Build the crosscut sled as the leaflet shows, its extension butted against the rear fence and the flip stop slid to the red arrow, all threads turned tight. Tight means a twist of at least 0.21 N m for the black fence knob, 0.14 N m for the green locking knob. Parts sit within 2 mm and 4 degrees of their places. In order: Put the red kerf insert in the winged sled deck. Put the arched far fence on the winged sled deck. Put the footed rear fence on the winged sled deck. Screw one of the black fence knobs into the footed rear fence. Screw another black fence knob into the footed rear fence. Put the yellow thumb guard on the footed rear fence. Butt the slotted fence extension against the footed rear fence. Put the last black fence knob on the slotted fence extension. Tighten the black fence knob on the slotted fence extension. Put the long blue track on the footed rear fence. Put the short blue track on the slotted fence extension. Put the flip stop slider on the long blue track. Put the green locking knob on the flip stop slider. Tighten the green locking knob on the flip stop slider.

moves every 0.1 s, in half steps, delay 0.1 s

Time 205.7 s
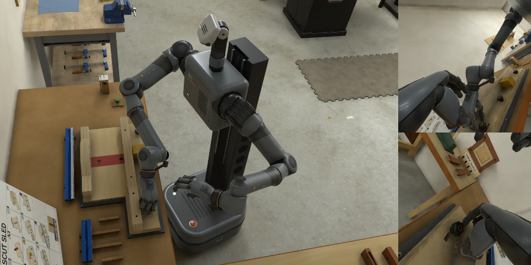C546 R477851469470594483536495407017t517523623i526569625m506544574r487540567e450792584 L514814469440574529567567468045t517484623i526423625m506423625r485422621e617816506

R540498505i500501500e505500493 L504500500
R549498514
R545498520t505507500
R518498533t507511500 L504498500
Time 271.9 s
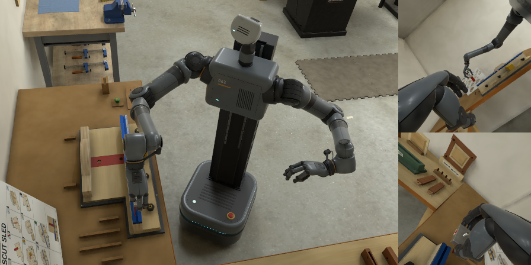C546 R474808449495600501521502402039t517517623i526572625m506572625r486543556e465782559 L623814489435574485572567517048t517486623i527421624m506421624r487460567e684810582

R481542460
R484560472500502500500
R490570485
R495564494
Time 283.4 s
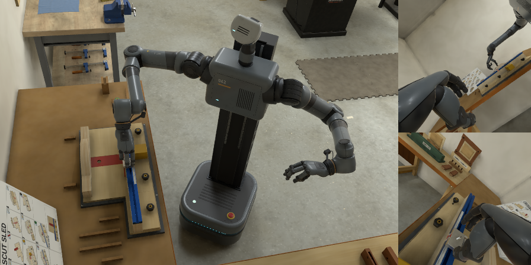C546 R454830517498600500520500402054t517512624i527582625m506581625r487540566e449780630 L623814489435574485572567517048t517486623i527421624m506421624r487460567e684810582

R500500500
R500496500t500503500i500497500m500497500
R500484504i500499500m500498500
R498470510t501514498i500494499m500493498r500500498
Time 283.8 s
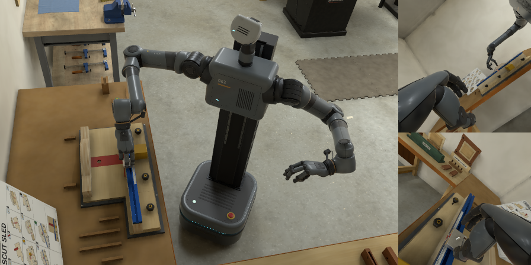C546 R454829517498600500520500402052t517512624i527581625m506581625r487540566e449780630 L623814489435574485572567517048t517486623i527421624m506421624r487460567e684810582

R493458532t500503500i500497500m500498500r500500501
R487452555500498500500t500509499i500494499m500495499r500500499
R481462580t499496501i500500501m500501501r500500501
R473474602i500501500
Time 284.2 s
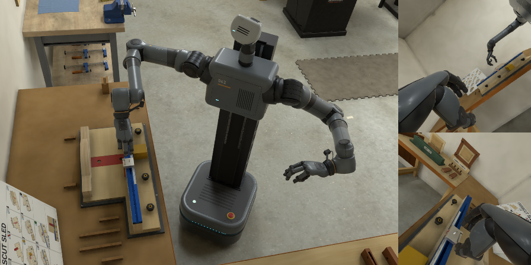C546 R452820526498600499520500402037t517521623i526575624m506575624r487540566e451775637 L623814488435574485572567517048t517486623i527421624m506421624r487460567e684810582

R468486613
R467496616502498499500
R466504614
R468508613502498499500
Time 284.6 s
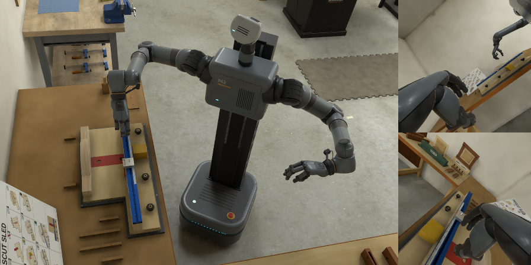C546 R445817551498600498521499402043t516517624i526577624m506577625r487540566e463789655 L623814489435574485572567517048t517486623i527421624m506421624r487460567e684810582

R468512615
R468516613e565524549
R466520614501500497500e563516543
R468522613
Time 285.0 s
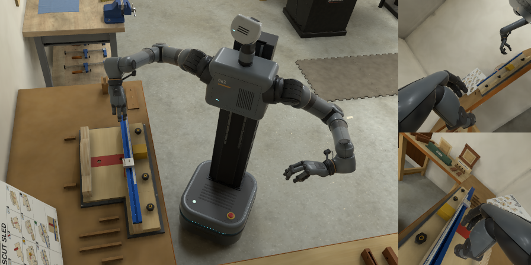C546 R439819576499600498521498402043t516517624i526577624m506577625r487540566e478798667 L623814489435574485572567517048t517486623i527421624m506421624r487460567e684810582

R468526613
R468528613
R467530611502498499500
R469534610
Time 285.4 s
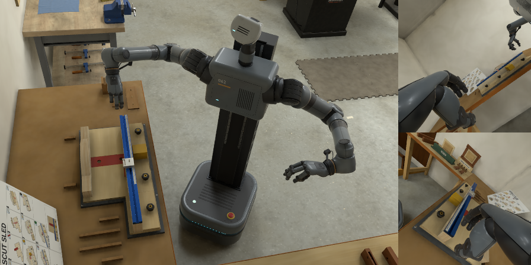C546 R433824598499600498521498402043t516517624i526577624m506577625r487540566e491801674 L623814489435574485572567517048t517486623i527421624m506421624r487460567e684810582

R469538610
R469538606e521494512
R471540598
R474542590
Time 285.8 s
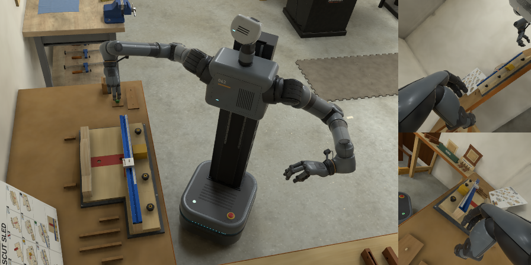C546 R426833624500600498522498403043t516517624i526577624m506577625r487540566e497802676 L623814489435574485572567517048t517486623i527421624m506421624r487460567e684810582

R478540575500500500500
R483538557
R489536536
R494530520
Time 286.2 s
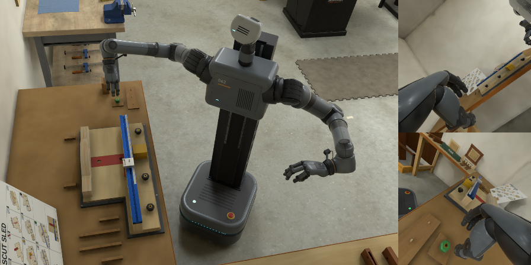C546 R422842639500600497522497403043t516517624i526577624m506577625r487540566e498802676 L623814489435574485572567517048t517486623i527421624m506421624r487460567e684810582

R497516508
hold
hold
hold
hold
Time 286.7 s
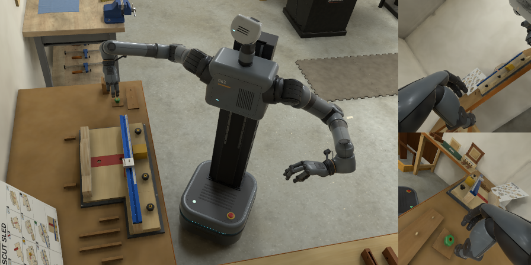C546 R421845641500600498522498403043t516517624i526577624m506577625r487540566e498803676 L623814489435574485572567517048t517486623i527421624m506421624r487460567e684810582

R507520501
R512540501
R510550502
R507550501499502498500
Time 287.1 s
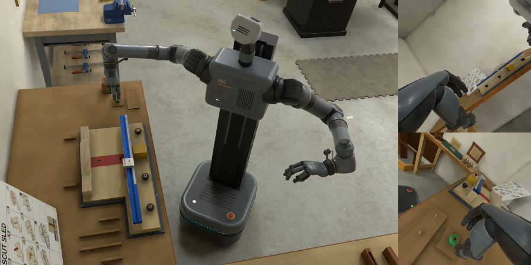C546 R423850641500600498522498403043t516517624i526577624m506577625r487540566e500804676 L623814489435574485572567517048t517486623i527421624m506421624r487460567e684810582

R504542500
R500532500
R500518500
hold
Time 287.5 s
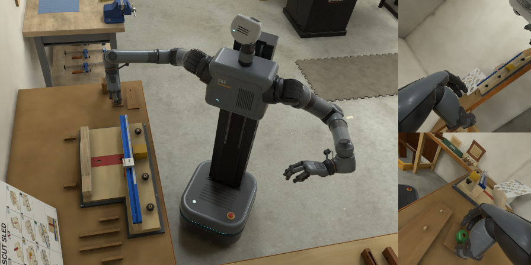C546 R423859641501600497521497402043t516517624i526577624m506577625r487540566e501807674 L623814489435574485572567517048t517486623i527421624m506421624r487460567e684810582

hold
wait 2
Rt500507500i500495500m500494500
Rt500512500i499489500m500489500
Rt500513500i499489500m500488500
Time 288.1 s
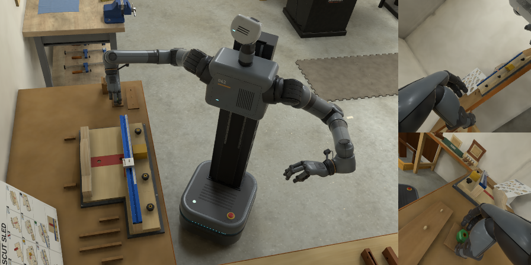C546 R423859641501600497522497402038t516520624i526574625m506574625r487540566e501808674 L623814489435574485572567517048t517486623i527421624m506421624r487460567e684810582

Rt500510500i499488500m500489500
Rt501506498i500500499m500499499
Rt502517494i500496498m500496497r500500497
Rt504528489i499491496m500491494
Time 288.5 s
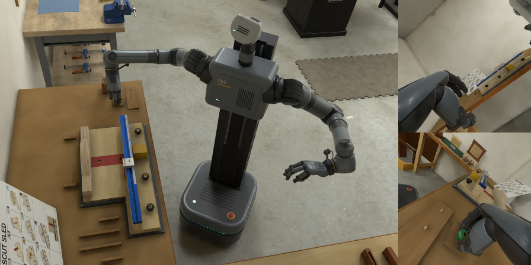C546 R423859642501600497522497402023t516527624i525566624m506566625r487540566e501808674 L623814489435574485572567517048t517486623i527421624m506421624r487460567e684810582

Rt504528489i499489496m500489494r500500497
Ri499488496m500489495r500500497
Rt504529489i499485495m500487495r500500497
Rr500500497
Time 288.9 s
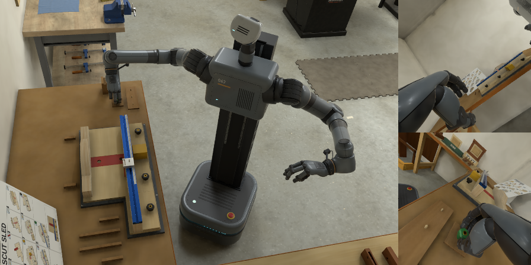C546 R423859642501600497521497402020t516530623i525567624m506565623r487540562e501808674 L622814489435574485572567517048t517486623i527421624m506421624r487460567e684810582

Rr500500497
hold
R501488497i499485496r500501498
R503470496500498500500
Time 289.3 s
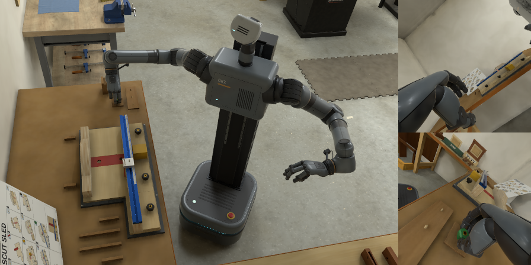C546 R423859642501600497521497402019t516529623i525566624m506564623r487540559e501808674 L623814489435574485572567517048t517486623i527421624m506421624r487460567e684810582

R505450487
R509434473500496500500t503526490i499486496m500489496r500501498e497476512
R514426451500494500500t503520494i499489497m500492498
R521430428499492498500t503521493i499488497m500491497r500501499
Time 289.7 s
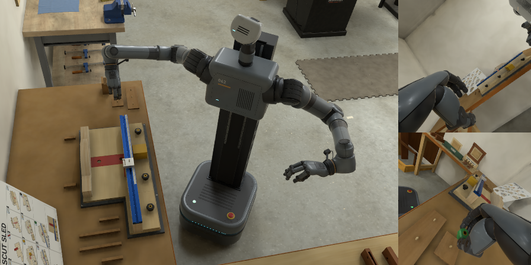C546 R425847637500600498524498403019t516530623i525567624m506565624r487542557e501804676 L623814489435574485572567517048t517486623i527421624m506421624r487460567e684810582

R525438408499490498500t504524492i499486496m500489496
R529448398500490500500t504527489i499485495m500487494r500501500
R531456394500490500500t504526490m500488495
R531462394499490498500t503521493i499488496m500490496
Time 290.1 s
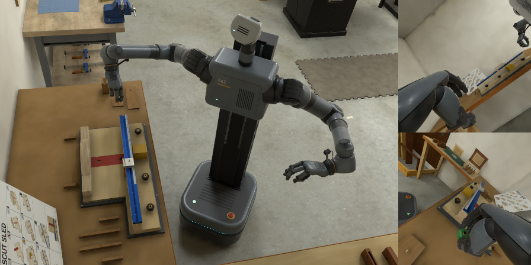C546 R430834617501600498531498405019t516530623i525567624m506565624r486543556e497802676 L623814489435574485572567517048t517486623i527421624m506421624r487460567e684810583

R531466390497492499500t504524492i499487496m500489496
R531470390497492499500t504527490i499485495m500488495e452494479
R531472390500492500500t504529489i499484495m500487495
R531476388500492500500
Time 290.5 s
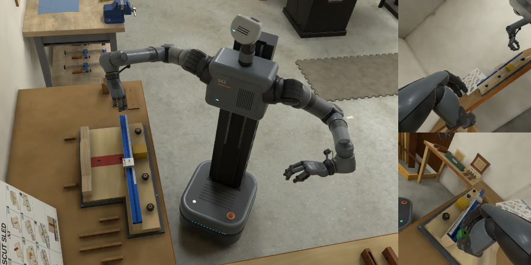C546 R436826592501600498537498407019t516530623i525566624m506564624r486543556e488802672 L623814489435574485572567517048t517486623i527421624m506421624r487460567e684810582

R531478388497492499500
R531480388497490499500
R531482388498492501500
R531484388498492501500
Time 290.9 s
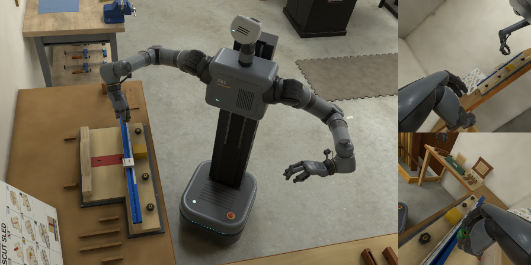C546 R443822567502600499544498410019t516530623i525566624m506564624r486543556e474799663 L623814489435574485572567517048t517486623i527421624m506421624r487460567e684810582

R532486385498492501500e436462435
R530490386498492501500e438456426
R530492390496492500500e446456424
R528494396496492500500e454458422
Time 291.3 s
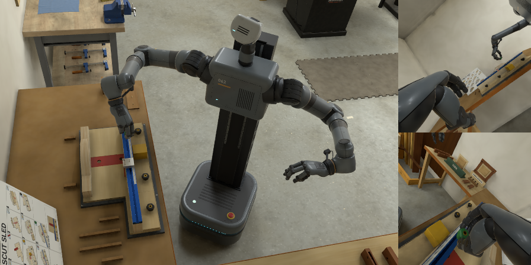C546 R450819542502600499550499413019t516530623i525566624m506565624r486543556e459790648 L623814489435574485572567517048t517486623i527421624m506421624r487460567e684810582

R522498407e464468424
R517502421498496501500
R513506438
R510510455496498500500
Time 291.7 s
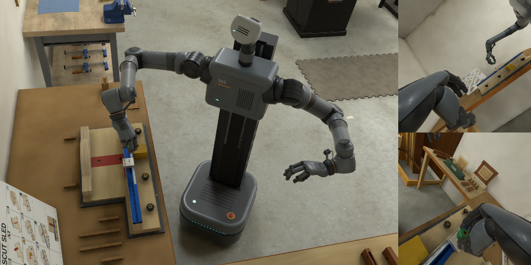C546 R455819523501600500554499416019t516530623i525566624m506565624r486543556e450783631 L623814489435574485572567517048t517486623i527421624m506421624r487460567e684810582

R507512472
R501506488t505525490i499485495m500488495
Rt504519494i499489497m500492497
hold
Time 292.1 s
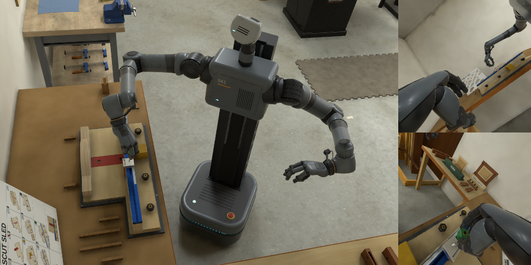C546 R456821518502600498554498416019t516530623i525566624m506564624r486543556e449784625 L623814489435574485572567517048t517486623i527421624m506421624r487460567e684810582

hold
hold
R494514501
R489526501
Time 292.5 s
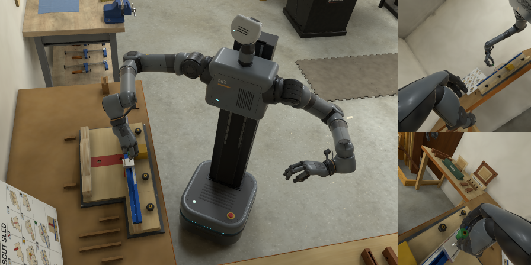C546 R456821518502600498554497416020t517529623i525567624m506565624r486543556e449785625 L623814489435574485572567517048t517486623i527421624m506421624r487460567e684810582

R487528502
R489524501
R496514500
hold
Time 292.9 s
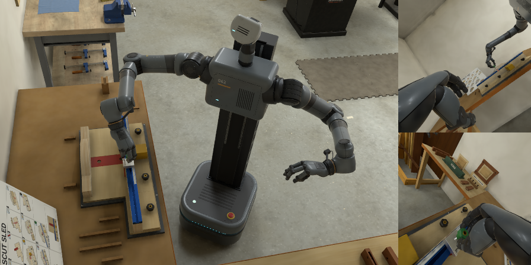C546 R454827518502600498554497416020t517529623i525567624m506565624r486543556e449787626 L623814489435574485572567517048t517486623i527421624m506421624r487460567e684810582

R500498500
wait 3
R500500500
Rt501519494
R499504498
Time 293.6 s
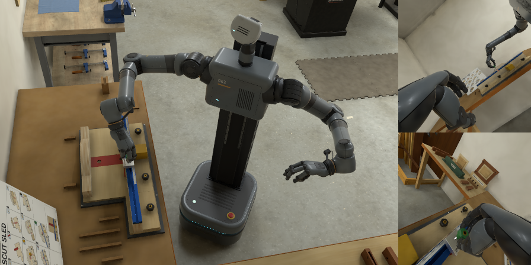C546 R454827518502600498554497416020t517529623i525567624m506565624r486543556e449787625 L623814489435574485572567517048t517486623i527421624m506421624r487460567e684810582

R499508498
R500510500
R501510502
R500500500t503521493i499487496m500491496
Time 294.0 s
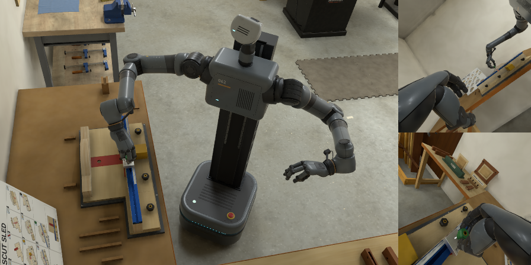C546 R453828518502600497554497416020t516529623i525566624m506565624r486543556e449788625 L623814489435574485572567517048t517486623i527421624m506421624r487460567e684810582

R500498500t504522493m500490496
hold
hold
hold
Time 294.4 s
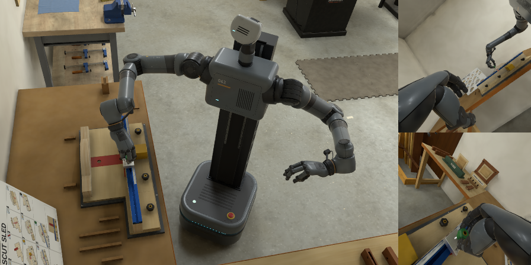C546 R453828518502600498554497416020t516529623i525566624m506565624r486543556e449787625 L623814489435574485572567517048t517486623i527421624m506421624r487460567e684810582

hold
Rt503519494i499488496m500492497
R500502500
R501504502
R500504500
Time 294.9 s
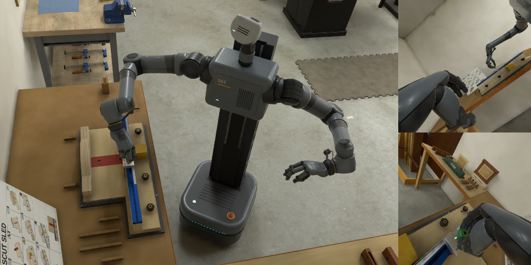C546 R454828518502600498554497416020t516529623i525566624m506565624r486543556e449787625 L623814489435574485572567517048t517486623i527421624m506421624r487460567e684810582

R497504499t503521493m500491496
R499504498t503524492i499486496m500489496
R501502497t504527490i499484495m500488495
R502502499t504529489
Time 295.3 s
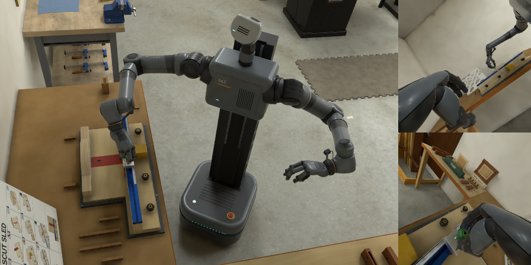C546 R453828518502600497554497416020t516529623i525566624m506564624r486543556e449788625 L623814489435574485572567517048t517486623i527421624m506421624r487460567e684810582

R503504501m500488495
hold
R504502503
hold
